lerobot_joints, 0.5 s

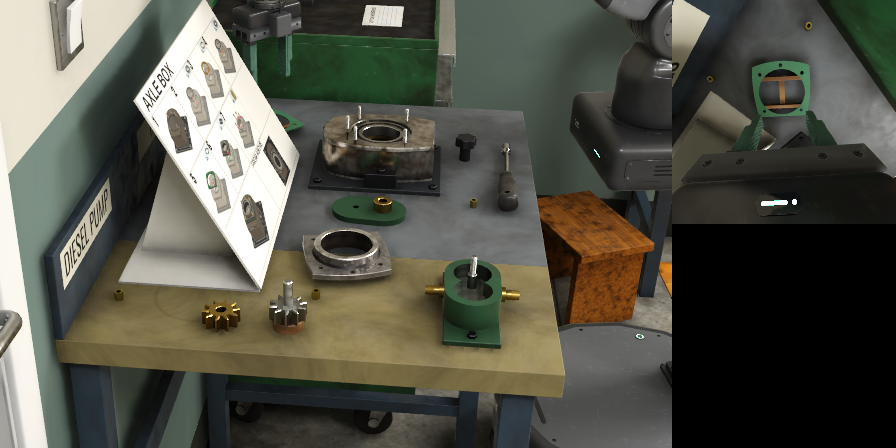R joints -5 59 45 0 76 56, 745 -7 960, -1 0 -100, -78 -62 1, 62. Torso joints 475. Base. Camera 775 1700 1608, -8 -87 -48, -100 8 2
{"j1.pos": -4.9, "j2.pos": 59.0, "j3.pos": 44.9, "j4.pos": -0.1, "j5.pos": 76.3, "j6.pos": 56.3, "grip.pos": 56, "t1.pos": 475.4, "forward.pos": 0.0, "left.pos": 0.0, "turn_left.pos": 0.0}

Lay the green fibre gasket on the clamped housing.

{"j1.pos": -4.0, "j2.pos": 63.5, "j3.pos": 43.5, "j4.pos": -0.1, "j5.pos": 73.2, "j6.pos": 57.6, "grip.pos": 56, "t1.pos": 475.5, "forward.pos": -0.1, "left.pos": 0.1, "turn_left.pos": 0.0}
